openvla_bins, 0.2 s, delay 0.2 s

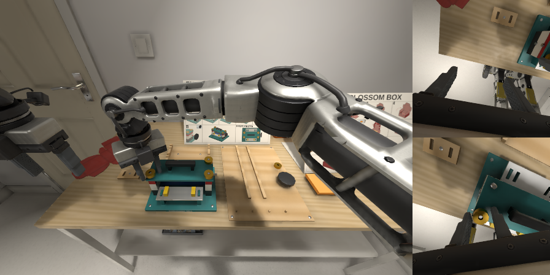R -162 101 400, 0 80 60, 82 -34 45, 36. L -336 72 308, 0 79 61, 100 0 1, 87. Base. Head 0 37. Camera 435, 0 -80 -61

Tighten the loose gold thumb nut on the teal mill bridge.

128 128 128 129 64 79 84 128 128 128 128 128 128 201 128 128 128 128 128
